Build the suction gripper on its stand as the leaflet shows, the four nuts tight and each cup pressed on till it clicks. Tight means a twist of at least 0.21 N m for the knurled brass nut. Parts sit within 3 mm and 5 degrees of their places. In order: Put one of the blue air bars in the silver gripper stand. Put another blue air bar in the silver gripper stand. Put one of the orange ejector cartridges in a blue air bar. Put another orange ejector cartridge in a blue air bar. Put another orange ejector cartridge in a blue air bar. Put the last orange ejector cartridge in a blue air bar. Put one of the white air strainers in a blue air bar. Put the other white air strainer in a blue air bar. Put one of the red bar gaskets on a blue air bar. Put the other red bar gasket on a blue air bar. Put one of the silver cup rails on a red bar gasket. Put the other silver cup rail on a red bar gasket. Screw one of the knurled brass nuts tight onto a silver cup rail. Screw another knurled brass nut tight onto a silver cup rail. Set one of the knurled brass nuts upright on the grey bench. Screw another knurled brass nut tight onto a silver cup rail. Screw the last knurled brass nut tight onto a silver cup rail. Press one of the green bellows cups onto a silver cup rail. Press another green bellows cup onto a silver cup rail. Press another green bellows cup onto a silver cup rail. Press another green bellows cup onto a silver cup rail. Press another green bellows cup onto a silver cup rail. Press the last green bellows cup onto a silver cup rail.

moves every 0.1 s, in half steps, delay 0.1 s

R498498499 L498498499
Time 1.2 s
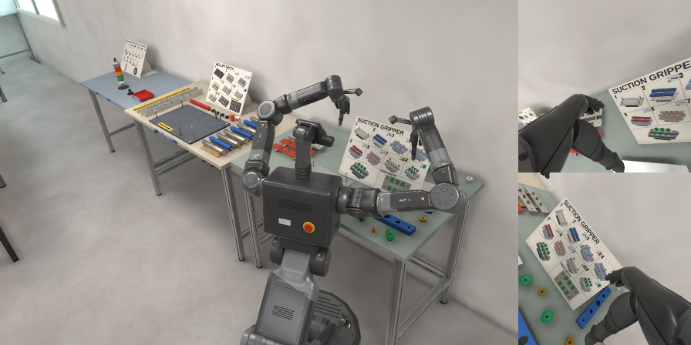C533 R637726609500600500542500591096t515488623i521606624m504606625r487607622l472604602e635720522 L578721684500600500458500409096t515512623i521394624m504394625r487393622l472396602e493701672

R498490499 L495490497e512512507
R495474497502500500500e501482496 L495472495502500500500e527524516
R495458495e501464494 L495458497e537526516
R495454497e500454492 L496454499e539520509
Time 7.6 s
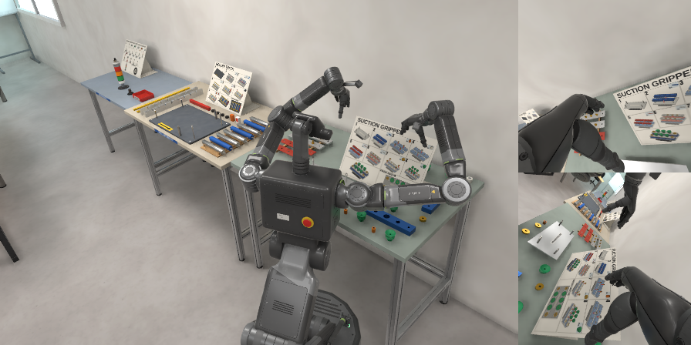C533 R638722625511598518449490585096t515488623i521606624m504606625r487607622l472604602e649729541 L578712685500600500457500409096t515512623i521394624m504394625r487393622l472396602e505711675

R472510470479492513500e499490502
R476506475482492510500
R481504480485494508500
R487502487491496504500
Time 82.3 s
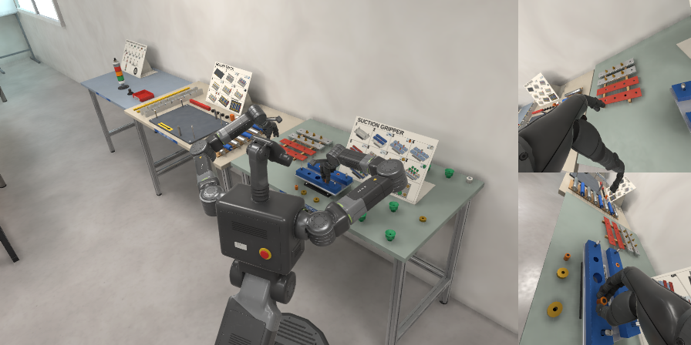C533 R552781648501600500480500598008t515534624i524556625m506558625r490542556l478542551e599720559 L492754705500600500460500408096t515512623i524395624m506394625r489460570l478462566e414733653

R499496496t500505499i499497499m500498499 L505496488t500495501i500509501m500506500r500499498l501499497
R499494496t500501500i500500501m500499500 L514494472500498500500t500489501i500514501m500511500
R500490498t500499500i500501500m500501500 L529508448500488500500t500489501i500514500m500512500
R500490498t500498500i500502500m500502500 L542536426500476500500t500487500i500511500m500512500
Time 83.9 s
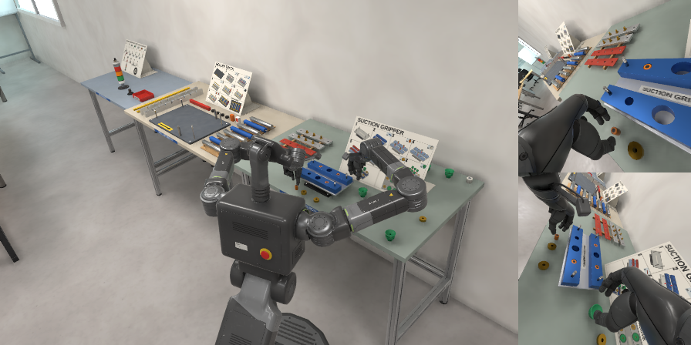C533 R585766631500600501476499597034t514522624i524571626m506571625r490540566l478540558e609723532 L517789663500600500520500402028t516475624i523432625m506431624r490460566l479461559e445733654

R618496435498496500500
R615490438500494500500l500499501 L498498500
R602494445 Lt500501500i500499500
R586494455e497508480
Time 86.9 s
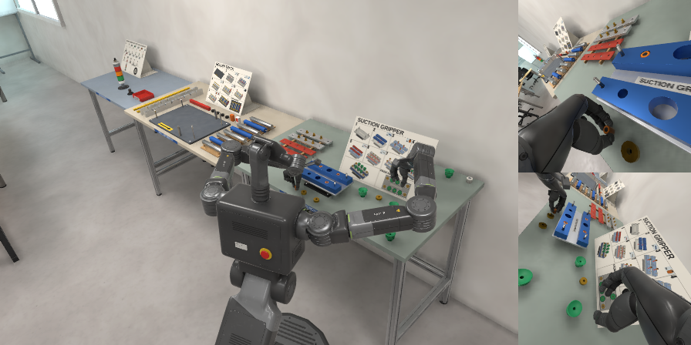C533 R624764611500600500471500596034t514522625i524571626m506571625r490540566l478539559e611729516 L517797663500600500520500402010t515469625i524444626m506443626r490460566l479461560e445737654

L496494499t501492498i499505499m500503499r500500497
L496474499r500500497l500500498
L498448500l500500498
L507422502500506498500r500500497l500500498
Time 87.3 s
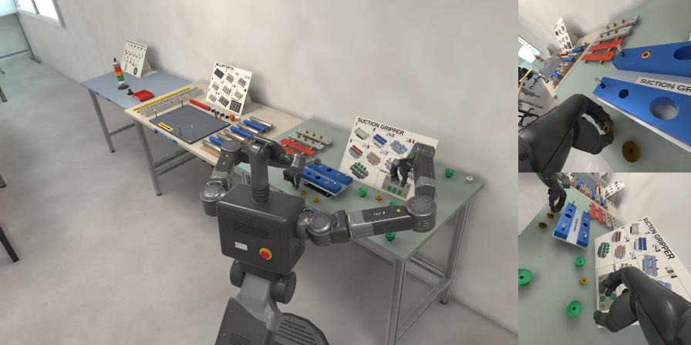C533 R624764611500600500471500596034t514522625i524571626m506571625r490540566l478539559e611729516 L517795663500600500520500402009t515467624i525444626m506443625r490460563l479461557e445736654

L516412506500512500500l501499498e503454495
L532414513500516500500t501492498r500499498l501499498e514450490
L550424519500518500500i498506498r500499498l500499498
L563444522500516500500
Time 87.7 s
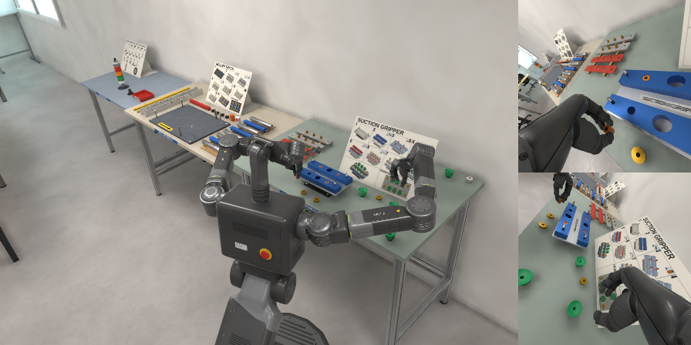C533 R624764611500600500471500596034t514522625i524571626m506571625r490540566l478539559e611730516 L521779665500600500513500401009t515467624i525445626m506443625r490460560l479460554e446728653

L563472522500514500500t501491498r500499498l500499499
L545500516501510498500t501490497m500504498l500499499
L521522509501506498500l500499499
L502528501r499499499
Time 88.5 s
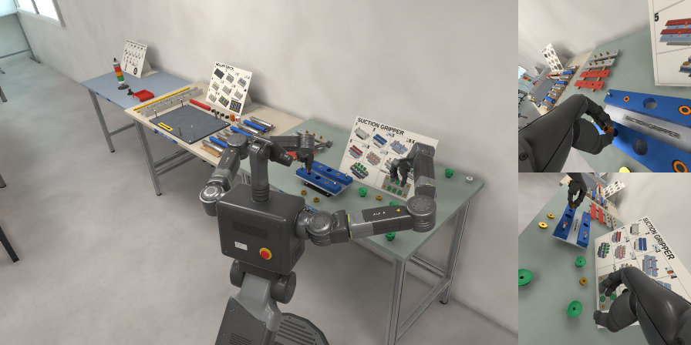C533 R624764611500600500471500596034t514522625i524571626m506571625r490540566l478539559e611729516 L534777670500600500502500400008t515467624i524445626m506443625r490458557l478458551e455728651

L496500499
hold
hold
L498498500
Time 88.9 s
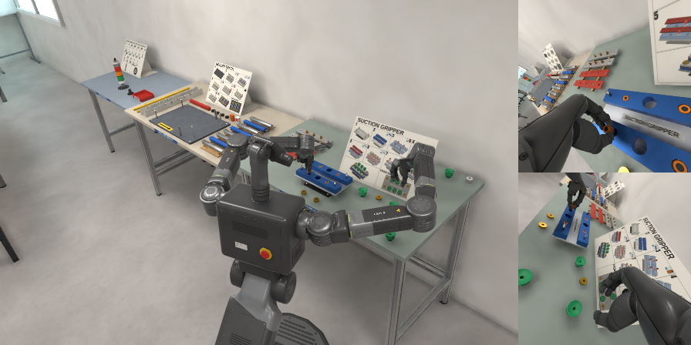C533 R624764611500600500471500596034t514522625i524571626m506571625r490540566l478539559e611729516 L534777670500600500502500400008t515467625i524445626m506443625r490457556l478458551e455728651

hold
hold
L498498499501500494500
L495500497502500489500
L496502499
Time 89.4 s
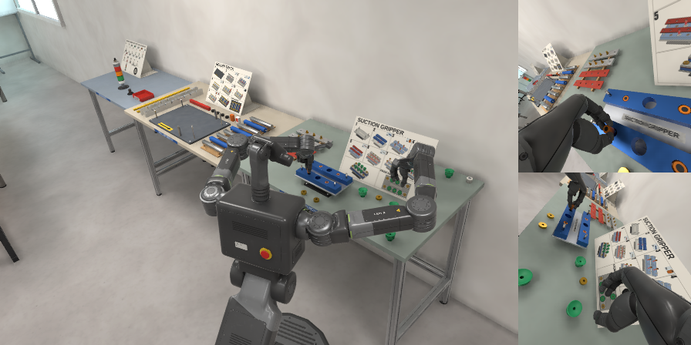C533 R624764611500600500471500596034t514522625i524571626m506571625r490540566l478539559e611729516 L534778670501600500502500400008t515467625i524445626m506443625r490457556l478458551e454728651

L496504499
L498504499
L498504499
L498504499
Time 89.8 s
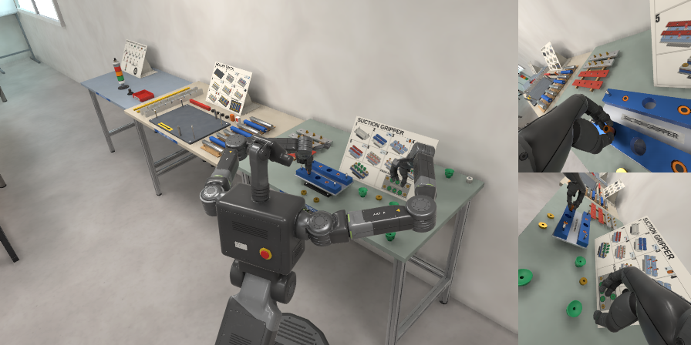C533 R624764611500600500471500596034t514522625i524571626m506571625r490540566l478539559e611729516 L534779670505600501502501400008t515467625i524445626m506443625r490457556l478458551e453729652

L496504501
L496502501
L498502500
L498504499
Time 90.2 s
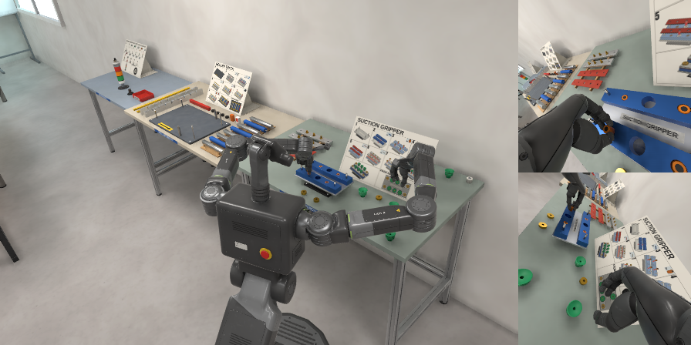C533 R624764611500600500471500596034t514522625i524571626m506571625r490540566l478539559e611729516 L534780670505600501502501400008t515467625i524445626m506443625r490457556l478458551e453730652

L498506499
L496504499
hold
hold
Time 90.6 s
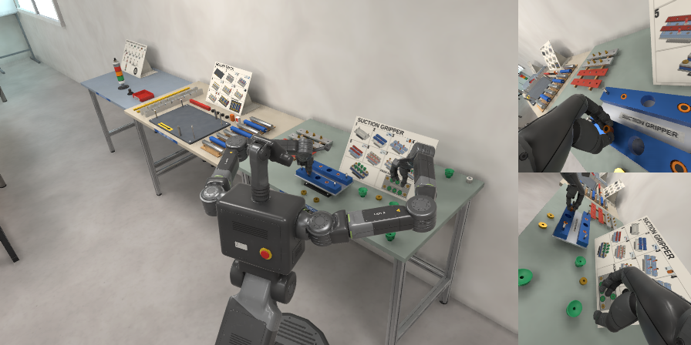C533 R624764611500600500471500596034t514522625i524571626m506571625r490540566l478539559e611729516 L534781669505600501502501400008t515467625i524445626m506443625r490457556l478458551e453731652

hold
R505482486 L498494500t501495499i499503499m500502500
R515470468 L498492500t500501500i500501500m500501500
R531472441 L498490499i500499500m500499500
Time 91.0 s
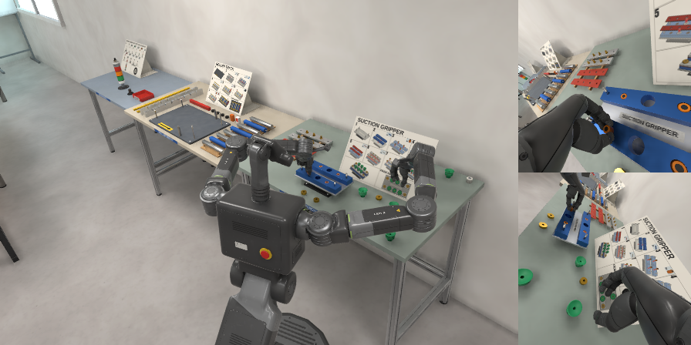C533 R624764610500600500471500596034t514522625i524571626m506571625r490540566l478539559e611729515 L534781670505600501502501400009t515468625i524445626m506443625r490457556l478458551e453731652

R544488418 L498488499t500501500i500498500m500498500e500486498
R555500403 L498484499t500501500i500497500m500497500e500484498
R558506398 L496476499t500503500i500497500m500497500e498486499
R560506397 L488464503t500508499i499489499m500492499r500501502l501502502
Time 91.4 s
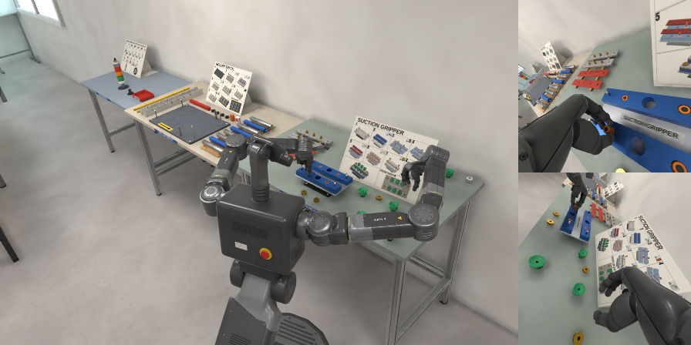C533 R633761595500600501471499596034t514522625i524571626m506571625r490540566l478539559e610732505 L534779670505600501502501400013t515469625i524443626m506441626r490457556l478458551e453728652

R558506398498500500500 L478450511t500509500i499487499m500489500r500502506l501503503
R552506401 L456442523t500506500r500501505l500501504
R550506408 L438438531t500502500r500501503l500501503
R543504422 L425438539r500500502
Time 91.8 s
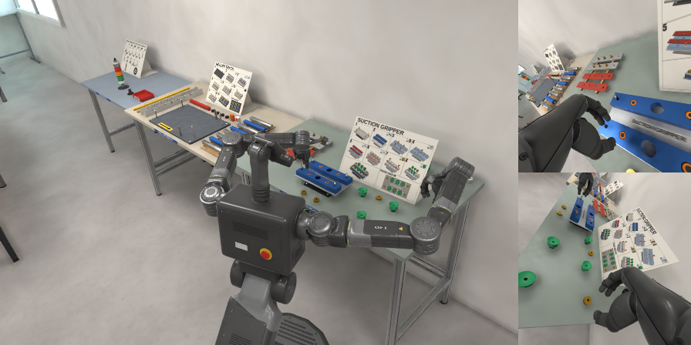C533 R646763574500600500471500596034t514522625i524571626m506571625r490540566l478539559e608736495 L530770672505600501503501400032t515478625i523430625m506431625r490459561l479461554e448725652

R533502439 L424442537r500500502l501500502
R518500465 L436452532r500500502l501500502e444480499
L447460527r500500502e456480496
L469478516r500500502l500500502
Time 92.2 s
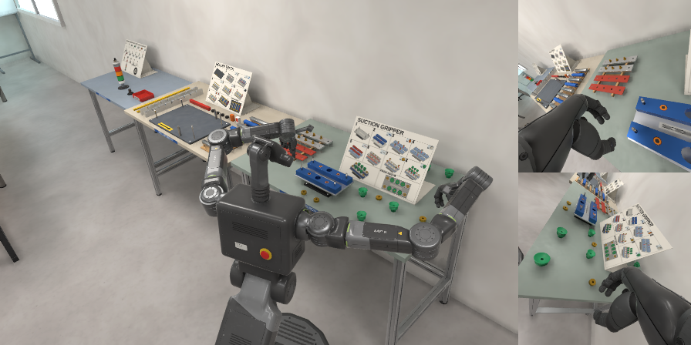C533 R653764561500600500472500596034t514522625i524571626m506571625r490540566l478539559e607737492 L515758679505600501503501400033t515477624i523429625m506429625r490459563l479461557e434720653

Lr500500502
Ll500500502
Lr500501501
L498498499 B501500500
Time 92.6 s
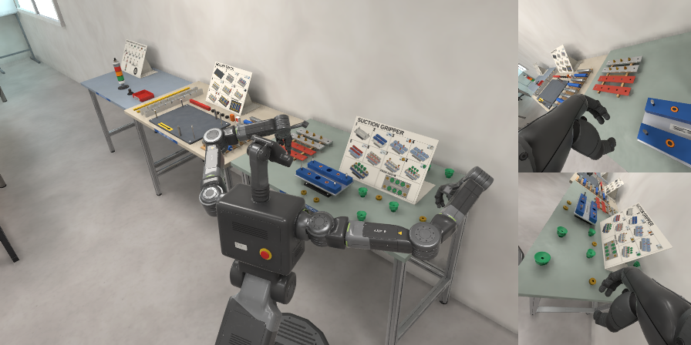C533 R654764561500600500471500596034t514522625i524571626m506571625r490540566l478539559e607737492 L512756682505600501502500400034t515477624i523429625m506429625r490459565l478461559e431719652

B507498501
B518494503
B530489505
B542486507
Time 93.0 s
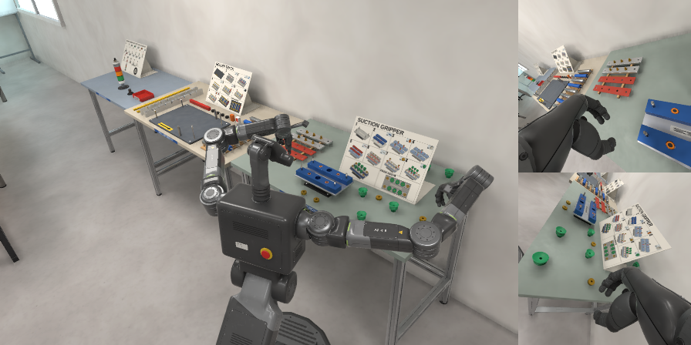C533 R655763563500600500471500596034t514522625i524571626m506571625r490540566l478539559e610737495 L513755683505600501503501400034t515477624i523429625m506429625r490460566l478461559e433719655

B551483508
B557481509
B559480509
B557481509
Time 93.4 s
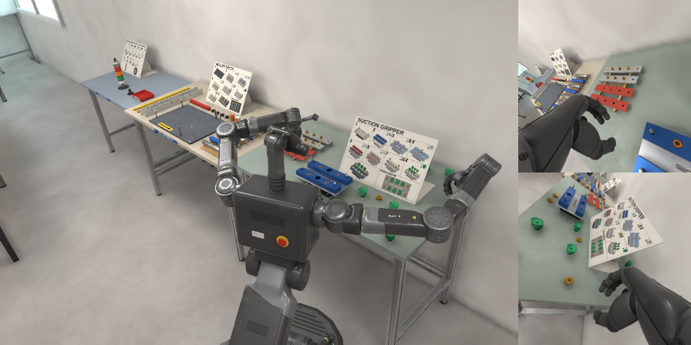C533 R671764582500600500469500595034t514522625i524571626m506571625r490540566l478539559e626737512 L526756699504600501505501400034t515477624i523429625m506429625r490460566l478461559e446719668

B553483509
B546485508
B536488506
B524492504
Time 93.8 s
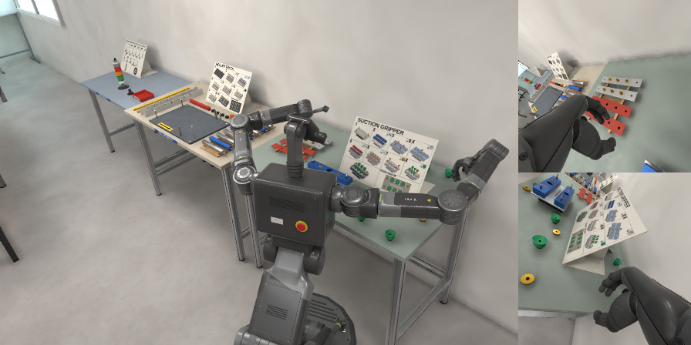C533 R687764604500600500467500594034t514522625i524571626m506571625r490540566l478539559e643737532 L539756717504600501508500400034t515477624i523429625m506429625r490460566l478461559e459719683

B510496501
hold
hold
hold
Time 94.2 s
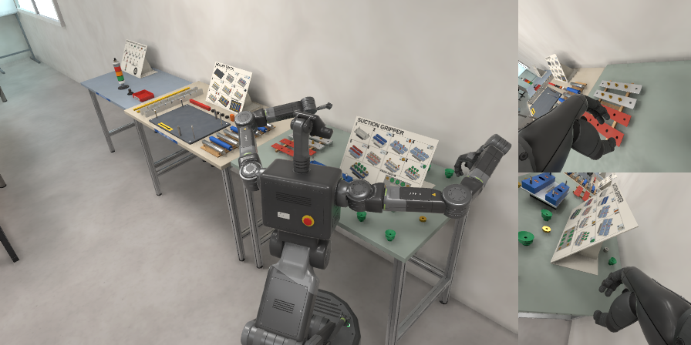C533 R691764609500600500466500594034t514522625i524571626m506571625r490540566l478539559e648737537 L542756721505600501508501400034t515477624i523429625m506429625r490460566l478461560e463719687

hold
hold
hold
hold
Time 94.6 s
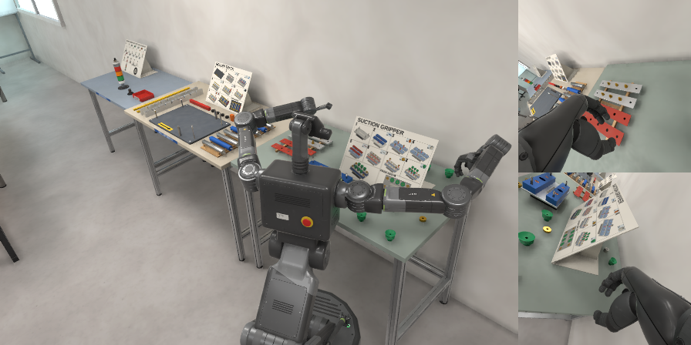C533 R691764609500600500466500594034t514522625i524571626m506571625r490540566l478539559e648737537 L542756721504600501508500400034t515477624i523429625m506429625r490460566l478461559e463719687

hold
R508486515500504500500t501496500i500505500m500505500 L482484502
R521482534500514500500t501495500i500506500m500506500 L464472511
R534494556500536500500 L431474521
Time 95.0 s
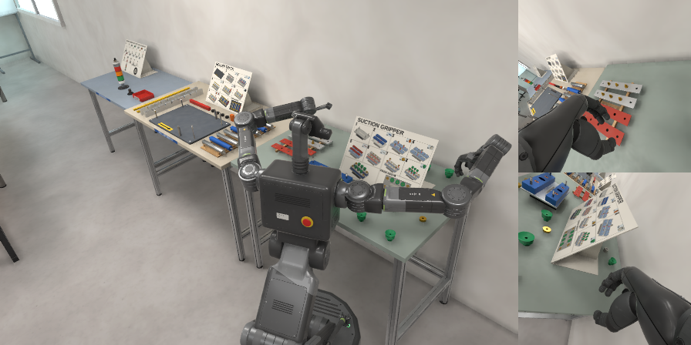C533 R692763609500600500467500594035t515522625i524572626m506572625r490540566l478539559e649736538 L541755721504600501508501400034t515477624i523429625m506429625r490460566l478461560e463719687

R545512567500560498500t500497500 L406488527499500502500
R547522569500576498500 L388498531e412514484
R542522564501580498500 L384504532500500502500e412512478
R541524560501580498500 L380504533501500504500e409518472
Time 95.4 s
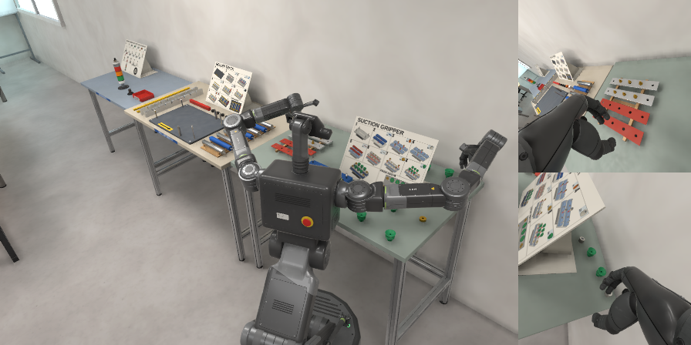C533 R700765623499600499504501600045t515517625i524577626m506577625r490540566l478539559e650735545 L524752727504600500508500400034t515477624i523429625m506429625r490460566l478461560e448720685

R541524558501580498500 L381504535499500504500e419518470
R539524559501582498500 L387506533
R539526559500582498500 L396506531499500502500
R538534557500580498500 L411504525
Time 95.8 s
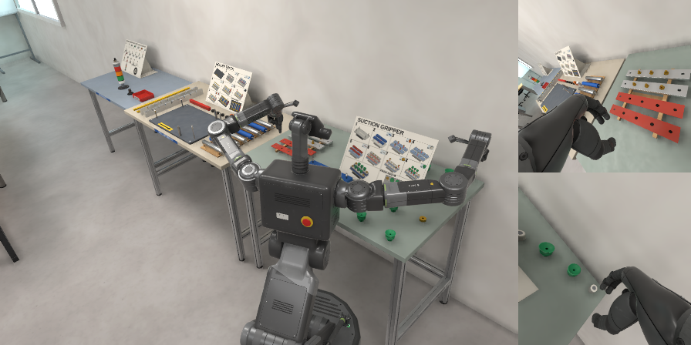C533 R709770635499600500557501582045t515517625i524577626m506577625r490540566l478539559e651734552 L500753734501600500508500400034t515477624i523429625m506429625r490460566l478461560e430724679

R538544555499580496500e499490591 L428502519
R531556544501574496500e493494584 L457502510
R522560532501564496500
R511556514500542498500 L498496499
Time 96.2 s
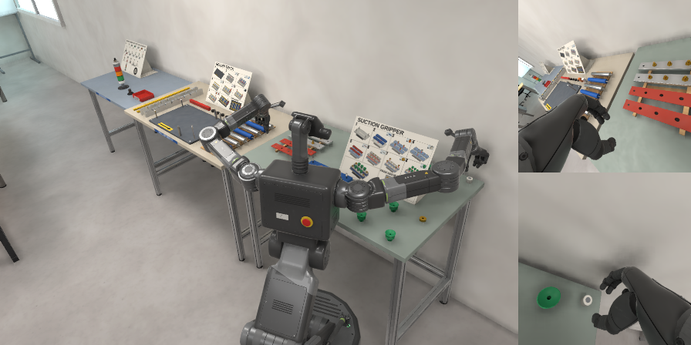C533 R716780646499600500592501540045t515517625i524577626m506577625r490540566l478539559e651732570 L486755738501600500508499400034t515477624i523429625m506429625r490460566l478461560e421728674

R503548503500522498500
R500524498
R498508499500502500500
hold
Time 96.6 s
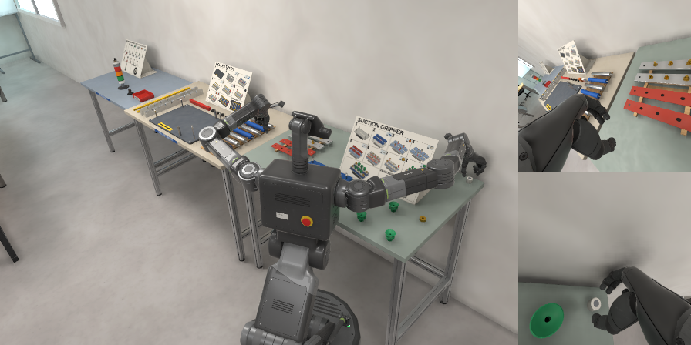C533 R718790648500600500598500520045t515517625i524577626m506577625r490540566l478539559e650735576 L486754738500600500508500400034t515477624i523429625m506429625r490460566l479461560e421727674

R498498499
hold
hold
hold
hold
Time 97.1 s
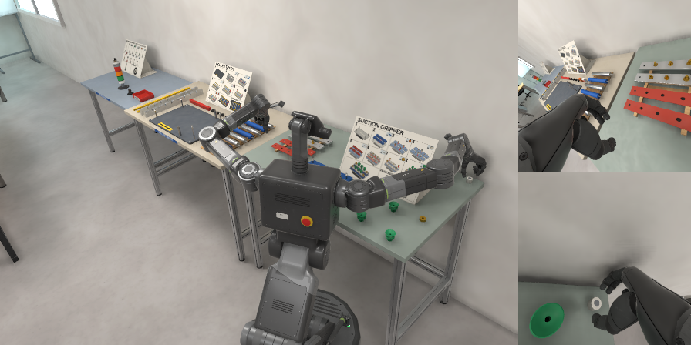C533 R718790648500600500598500520045t515517625i524577626m506577625r490540566l478539559e650735577 L486754738501600500508500400034t515477624i523429625m506429625r490460566l478461560e421727674

R500510498t500506500i500494500m500495500
R499522496
R499528496t500506500i500494500m500495500
R499524496t500505500i500494500m500495500
R498516499t500504500i500494500m500495500
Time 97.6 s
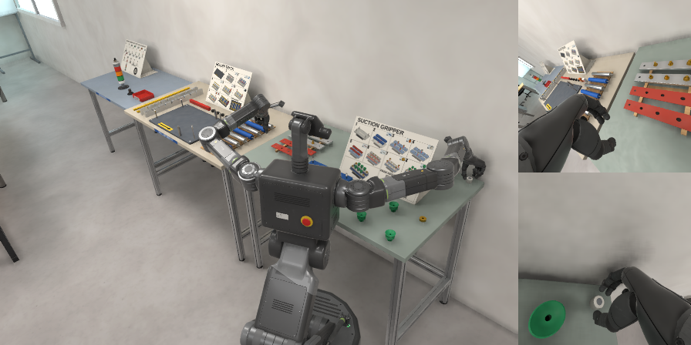C533 R718794648500600500598500520035t515522625i524571626m506572625r490540566l478539559e650736577 L486754738501600500508500400034t515477624i523429625m506429625r490460566l478461560e421727674

R498508499t500504500i500494500m500495500
Rt500505500i500494500m500495500
Rt500505500i500494500m500495500
Rt500502500m500495500
